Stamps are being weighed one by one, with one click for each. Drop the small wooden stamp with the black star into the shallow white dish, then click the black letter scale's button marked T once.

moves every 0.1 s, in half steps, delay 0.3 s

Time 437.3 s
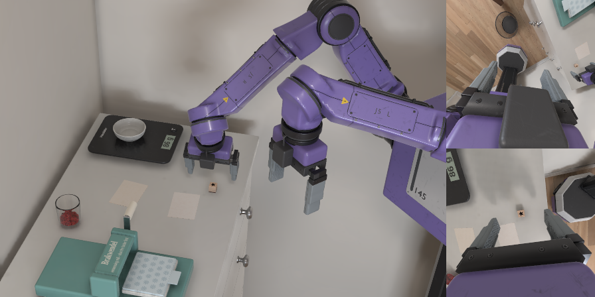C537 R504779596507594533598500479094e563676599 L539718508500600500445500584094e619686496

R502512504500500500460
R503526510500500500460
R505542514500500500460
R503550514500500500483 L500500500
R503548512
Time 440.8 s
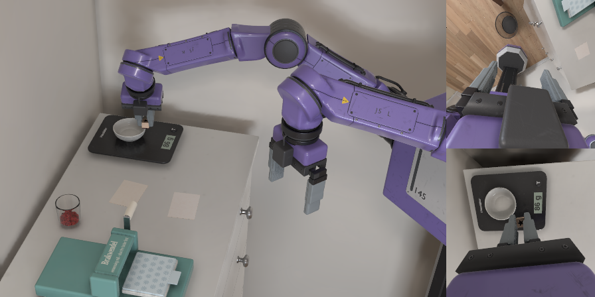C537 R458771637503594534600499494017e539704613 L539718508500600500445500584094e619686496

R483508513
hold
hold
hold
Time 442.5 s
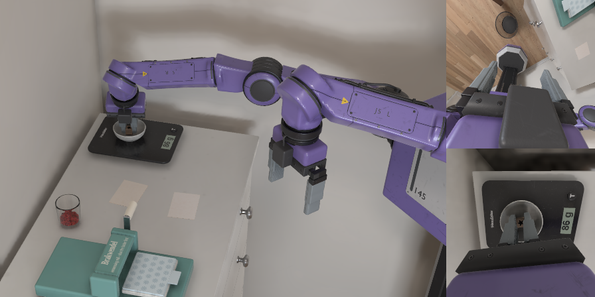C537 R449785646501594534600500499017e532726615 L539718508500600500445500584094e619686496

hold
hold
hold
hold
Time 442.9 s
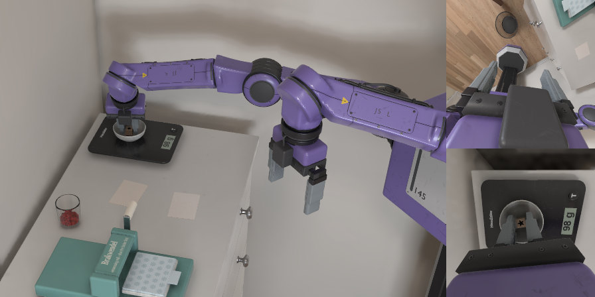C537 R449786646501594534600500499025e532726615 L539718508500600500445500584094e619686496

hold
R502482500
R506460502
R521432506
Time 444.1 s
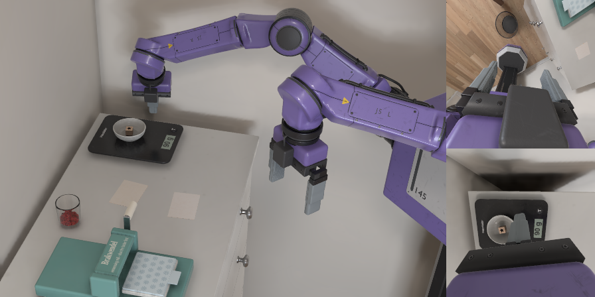C537 R470775654500594534600501499000e548694625 L539718508500600500445500584094e619686496

R518542505
R506522502
hold
hold
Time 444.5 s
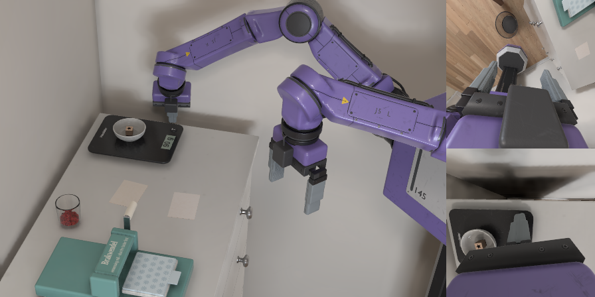C537 R478785656500594534600500499000e551693629 L539718508500600500445500584094e619686496

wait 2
R500508498
R500518498
R500522498
R500520500
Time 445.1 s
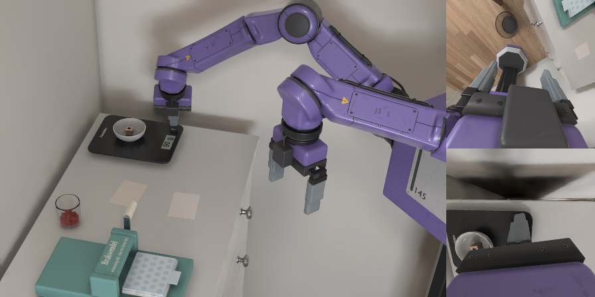C537 R478786656500594534600500499000e550693629 L539718508500600500445500584094e619686496

R500514500
R500508500
R500498500
R502482500
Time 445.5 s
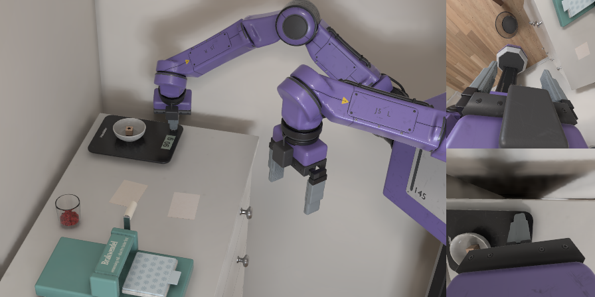C537 R478789656500594535600500499000e549695629 L539718508500600500445500584094e619686496

R506456498e517474491
R511430493500500500540e527462486
R521414488500500500540
R529414486500500500540
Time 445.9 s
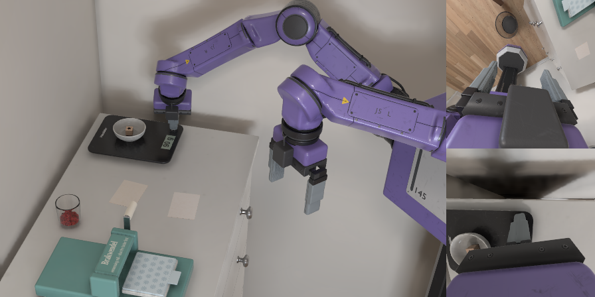C537 R478787656500594534600500499000e551693629 L539718508500600500445500584094e619686496

R537426481500500500540e547452482
R541440481500500500540e544452468
R535458481500502498514e534462467
R527472486e522476478
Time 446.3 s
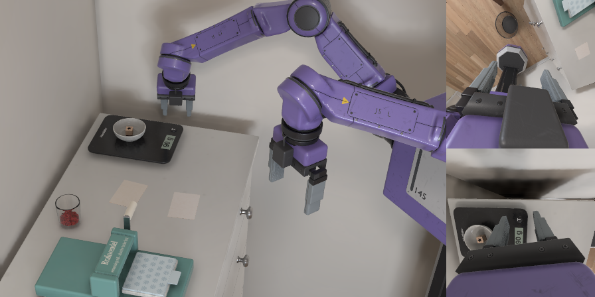C537 R482773654500594534600501499066e558684626 L539718508500600500445500584094e619686496

hold
R506496498500500500500
hold
hold
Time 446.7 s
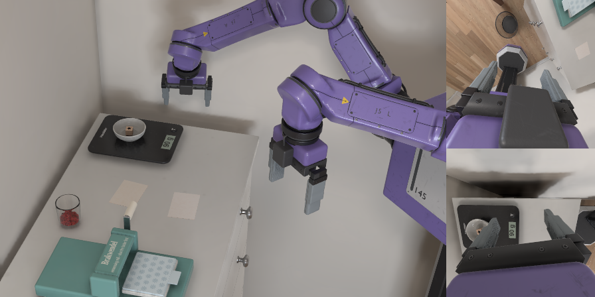C537 R488765651500594534600500498094e563679622 L539718508500600500445500584094e619686496

hold
hold
R500500500
hold
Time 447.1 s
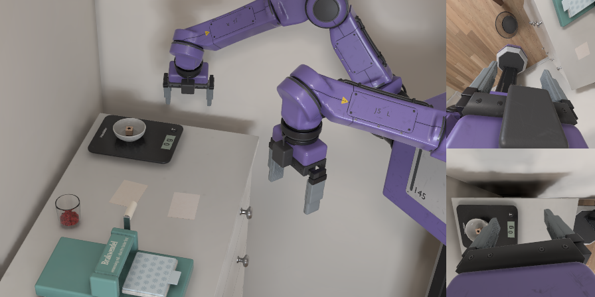C537 R488765651500594534600501498094e564679622 L539718508500600500445500584094e619686496

hold
hold
hold
hold
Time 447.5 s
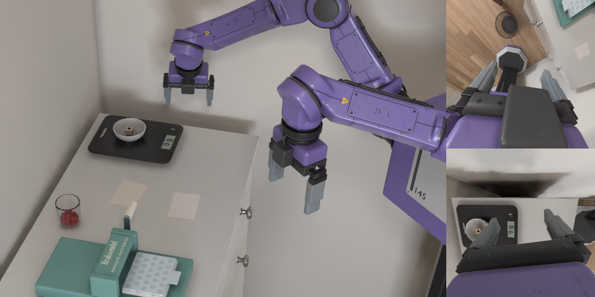C537 R488765651500594534600500498094e564679622 L539718508500600500445500584094e619686496

hold
hold
hold
hold
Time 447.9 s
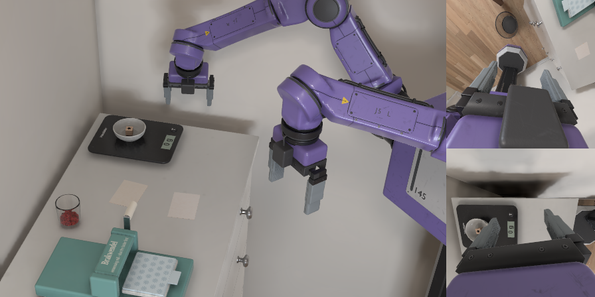C537 R488765651500594534600500498094e564679622 L539718508500600500445500584094e619686496

done
